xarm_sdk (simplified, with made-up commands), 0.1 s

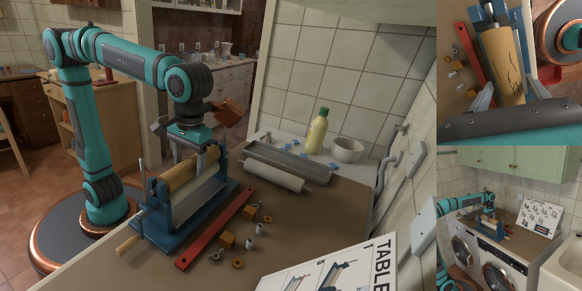R 517 -264 156, 0 0 -100, -87 49 0, 70. Base. Camera 626 -764 510, -6 87 -49, 99 10 7
arm.set_servo_cartesian([517.2, -264.3, 155.8, 179.8, 0.0, -119.4])
arm.set_gripper_position(539)
base.move(0.0, 0.0, 0.0)

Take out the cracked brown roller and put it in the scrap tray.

arm.set_servo_cartesian([517.0, -264.3, 148.5, 179.9, 0.0, -119.4])
base.move(0.1, 0.1, 0.0)
